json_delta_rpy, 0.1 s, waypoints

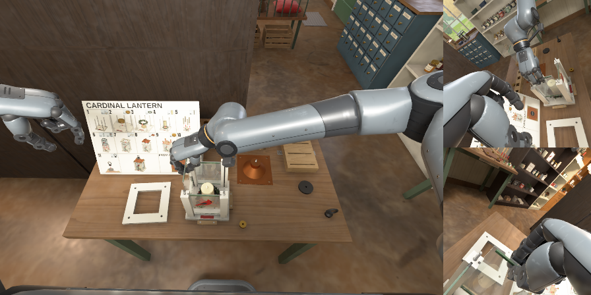R 438 114 1078, -1 14 -99, -6 99 14, 0, tips 17 39 123, 24 52 125, 6 52 124, -14 43 56. L 386 331 1271, 0 0 -100, -50 86 0, 20, tips 17 -21 123, 26 -72 124, 6 -43 75, -13 -40 67. Base. Head 1 53. Camera 125 1 1599, 60 1 -80, 2 -100 0

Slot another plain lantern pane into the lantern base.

{"right": {"position": {"x": -1.2, "y": -0.4, "z": -47.4}, "rotation": {"roll": -0.3, "pitch": -0.1, "yaw": -0.1}, "thumb": {"thumb_x": 6.7, "thumb_y": 35.1, "thumb_z": -19.6}, "index": {"index_x": -2.0, "index_y": -24.1, "index_z": -12.2}, "middle": {"middle_x": 0.0, "middle_y": -15.7, "middle_z": -9.4}, "ring": {"ring_x": 0.1, "ring_y": 0.0, "ring_z": -0.1}}, "left": {"position": {"x": -0.4, "y": 0.0, "z": -0.3}, "rotation": {"roll": -0.3, "pitch": 0.1, "yaw": -0.7}, "thumb": {"thumb_x": -0.1, "thumb_y": 0.0, "thumb_z": 0.0}, "index": {"index_x": 0.2, "index_y": 0.0, "index_z": 0.0}, "middle": {"middle_x": 0.0, "middle_y": -0.6, "middle_z": -0.7}, "ring": {"ring_x": -0.2, "ring_y": -0.1, "ring_z": -0.8}}, "base": {"forward": 0.1, "left": 0.0, "turn_left": 0.0}}
